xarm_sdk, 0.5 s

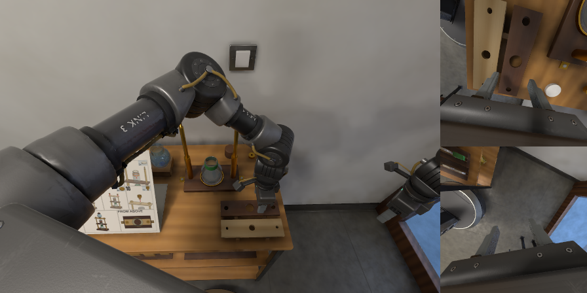R 561 -358 122, 0 0 -100, 84 -54 0, 62. L 479 22 78, 0 0 -100, 92 38 0, 62. Base. Head 21 49. Camera 122 28 746, 61 23 -76, 36 -93 0
right.set_servo_cartesian([561.4, -358.0, 122.1, 179.8, 0.1, 57.2])
right.set_gripper_position(481)
left.set_servo_cartesian([479.1, 21.9, 78.0, -180.0, 0.0, 112.6])
left.set_gripper_position(478)
base.move(0.0, 0.0, 0.0)
head.move(21.1, 49.4)

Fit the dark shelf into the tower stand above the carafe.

right.set_servo_cartesian([561.7, -358.2, 122.5, 179.8, 0.0, 57.1])
left.set_servo_cartesian([478.1, 20.7, 59.0, -180.0, 0.1, 112.6])
base.move(-0.1, 0.0, 0.0)
